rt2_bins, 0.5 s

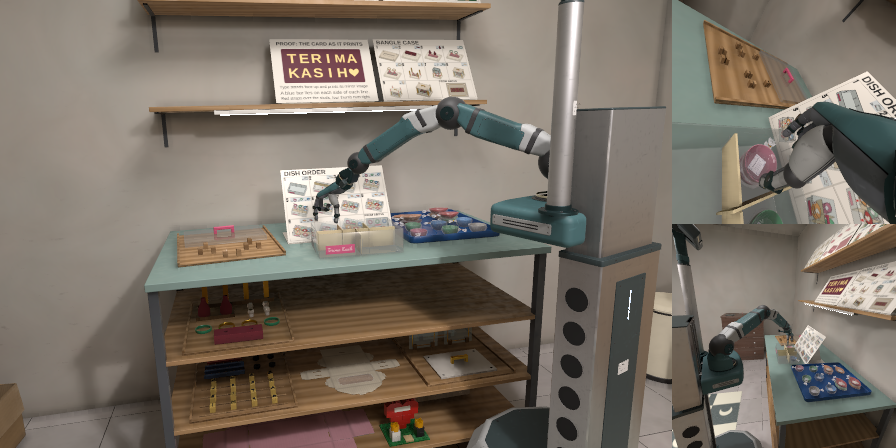R 723 389 110, 4 5 -100, 88 47 6, 46, tips 15 5 125, 15 88 126, 7 44 73. Base. Camera -766 1222 466, 84 -49 -22, -51 -86 -3

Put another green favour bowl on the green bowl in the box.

0 127 126 130 128 128 128 123 128 125 128 128 130 128 128 128 128 128 128 128
